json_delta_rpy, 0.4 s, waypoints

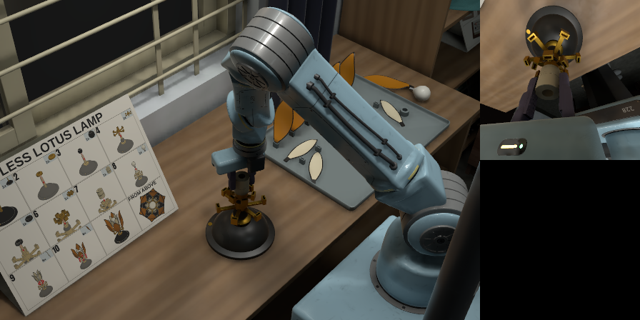R 456 30 171, 0 0 -100, -40 -92 0, 32. Base. Camera -205 781 1139, 50 -54 -67, -73 -69 2

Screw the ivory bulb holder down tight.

{"arm": {"position": {"x": -2.9, "y": -1.8, "z": -2.0}, "rotation": {"roll": -0.4, "pitch": 0.3, "yaw": -3.1}, "grip": 0.63}}
